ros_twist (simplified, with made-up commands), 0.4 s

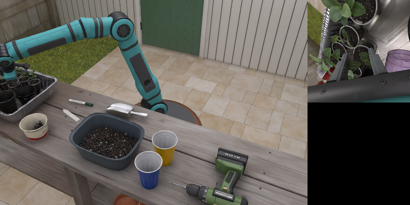R 549 -530 91, -34 -36 -87, 60 63 -50, 42. Camera 1334 675 922, -69 -37 -62, -46 89 -2

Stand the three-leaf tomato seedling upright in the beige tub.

twist: {linear: {x: -0.008, y: -0.006, z: 0.046}, angular: {x: 0.42, y: -0.41, z: 0.00}}
gripper: {position: 0.040}
